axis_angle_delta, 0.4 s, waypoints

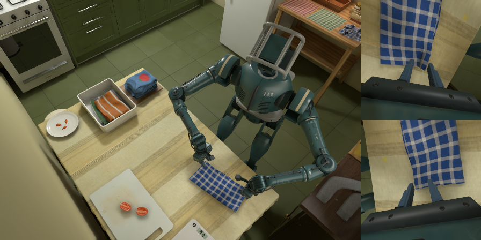R 464 -54 826, -6 28 -96, 100 -3 -7, 36. L 477 202 822, -10 -19 -98, -99 9 8, 36. Base. Camera 1090 219 2180, -47 -34 -82, -59 80 1

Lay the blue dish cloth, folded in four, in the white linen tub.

right position: 0.0 -0.1 4.4; rotation: -0.27 0.96 0.09 0.2
left position: 0.0 0.0 4.3; rotation: -0.06 0.88 -0.48 0.2
base: 0.0 0.0 0.0
